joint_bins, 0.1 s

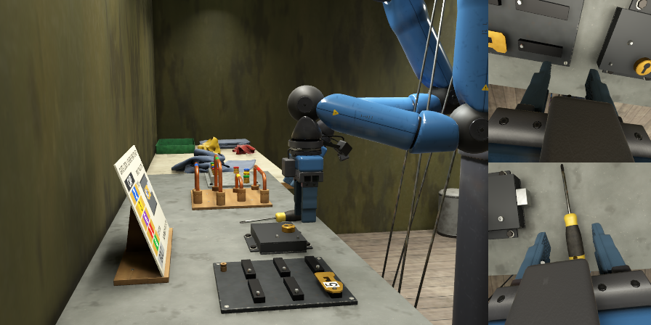R joints 3 -37 127 5 -60 -9, 326 -213 110, 51 5 -86, 8 -100 0, 58. L joints -18 -6 111 0 -105 18, 377 116 108, 0 -1 -100, 0 -100 1, 49. Torso joints 845. Base. Camera 625 1065 356, -13 -98 -14, -99 13 -1

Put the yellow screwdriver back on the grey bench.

done
